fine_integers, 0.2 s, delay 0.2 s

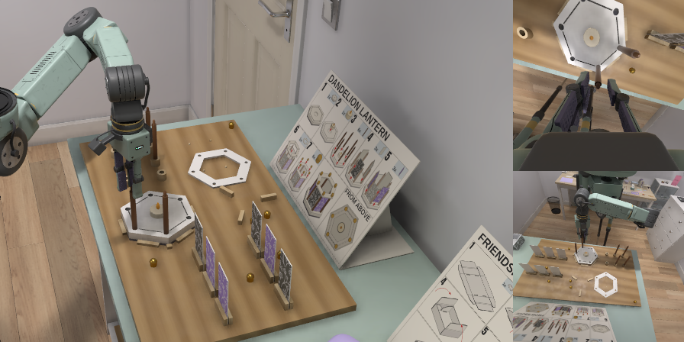R 438 -210 162, 0 0 -100, 0 -100 0, 30. Base. Camera -122 -1272 1054, 53 62 -58, 78 -62 5
43755,-21037,16164,31387,2,19,3009,0,0,0

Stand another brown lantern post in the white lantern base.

46215,-15122,20394,31388,29,-11,3011,-1,-1,1
